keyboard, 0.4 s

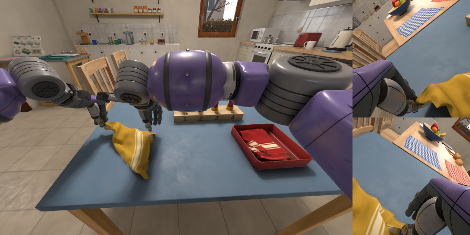R -94 280 354, 0 100 1, 9 -1 100, 17, tips 15 30 125, 21 61 125, 4 62 125, -12 64 122. L -274 276 362, 0 100 1, -2 1 -100, 0, tips 13 -40 125, 20 -52 126, 5 -47 126, -12 -47 122. Base. Camera 338, 0 57 82, 100 0 0

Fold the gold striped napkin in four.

R> a4 f15 s1 q6 z12 index 0 0 -1 middle 0 2 0 ring 0 4 1 L> d4 f7 q2
